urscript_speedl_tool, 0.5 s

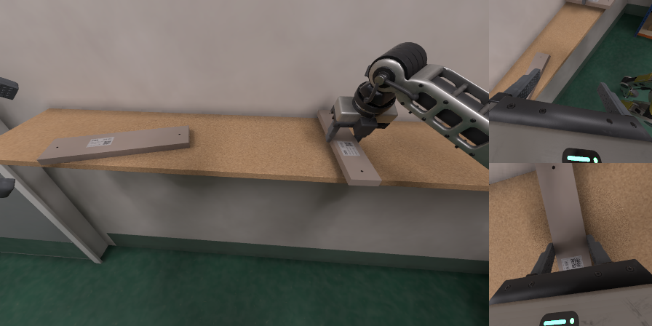R 252 289 441, 2 91 42, 100 0 -6, 59. L -241 106 171, 51 65 56, 37 41 -83, 110. Camera 1322, 0 65 76, 100 0 0

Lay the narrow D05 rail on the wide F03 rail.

speedl(in_tool([0.001, -0.194, -0.042, -0.10, 0.00, 0.21]), a=5) # right
rq_move(141) # right
speedl(in_tool([0.000, 0.000, 0.000, 0.00, 0.00, 0.00]), a=5) # left
rq_move(0) # left
